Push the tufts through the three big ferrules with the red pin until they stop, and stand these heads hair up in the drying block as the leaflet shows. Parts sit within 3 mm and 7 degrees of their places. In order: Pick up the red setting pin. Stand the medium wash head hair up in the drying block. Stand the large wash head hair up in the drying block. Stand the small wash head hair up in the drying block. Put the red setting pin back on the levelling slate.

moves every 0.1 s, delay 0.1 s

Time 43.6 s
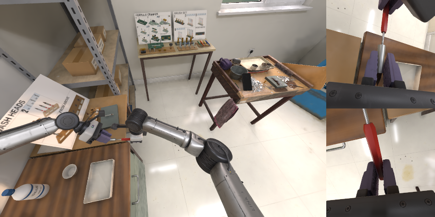C554 R465642306479597491486507599013e547609278 L432631302566574484519463409014e348575252

R535508505 L496500504501502503500
R536508505e532502496 L491500509502504506500
R534507505 L487500514503505510500
R531507504 L485500517504506512500
R525506503 L482500520505508514500
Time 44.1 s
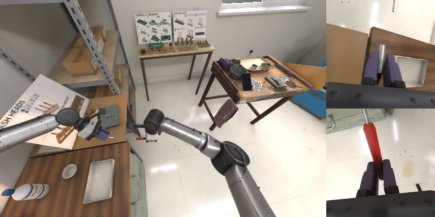C554 R482646308479597491486506599013e563611276 L428632306557580483518468407014e349576254

R519504502 L479500522505509516500
R511502502 L478499523505509517500e507502516
L478499524506510517500
L477499524506510517500
L477500523506510517500
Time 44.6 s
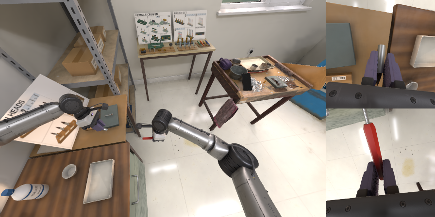C554 R489647309479597490486507599013e570612274 L417631318529594484509481402014e352578262

L478499523506509516500
L479499524506509516500
L478498524506510517500
L478498524506510517500
L478498524506510517500
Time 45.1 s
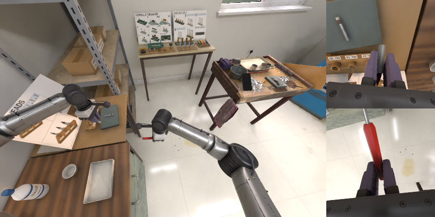C554 R489647309480597490486507599013e570612274 L406630331498600492495492400014e357579269

L478499524506509517500
L478499524506509517500
L478499525506510517500
L479500525506510516500
L478502525506510516500
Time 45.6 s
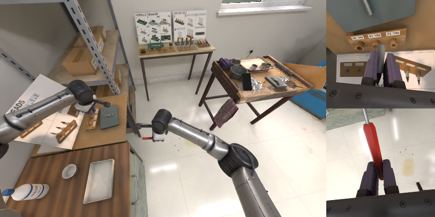C554 R489647309480597490486507599013e570612274 L394629344468595505480499402014e361581275

L479504524506510516500
L480507524505510516500
L482512521505509515500
L485516518505507513500
L490520511503505508500e505504505
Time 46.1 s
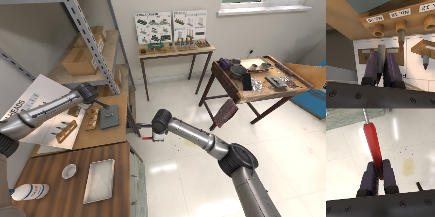C554 R489647309480597490486507599013e570612274 L384633356445581521464500407014e364583278

L495521506501503504500
L498513502
L499506500
hold
hold
